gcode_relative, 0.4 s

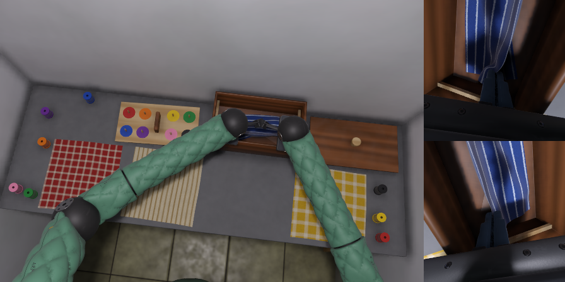R 763 -355 67, 24 -3 -97, 96 -14 24, 2. L 788 -184 68, 24 -4 -97, -96 14 -24, 2. Camera 363 -103 1288, 30 -1 -95, -2 -100 1

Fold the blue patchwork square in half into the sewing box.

T1 G91 G1 X-4.0 Y0.9 Z-7.7 A0.4 B3.8 C0.1 S0.4
T2 G91 G1 X-5.2 Y1.0 Z-7.7 A0.4 B3.9 C0.0 S0.0
